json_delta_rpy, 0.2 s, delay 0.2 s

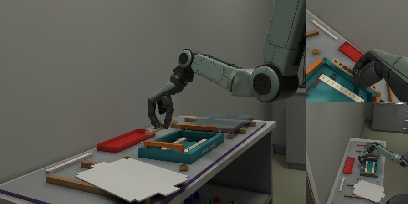R 522 -340 100, -1 1 -100, 94 -35 -1, 13, tips 19 40 149, 30 72 150, 8 73 150, -14 51 67. Base. Camera 270 879 370, 22 -96 -15, -97 -22 -6

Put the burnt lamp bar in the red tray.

{"arm": {"position": {"x": 42.9, "y": -16.5, "z": -0.2}, "grip": 0.00}}
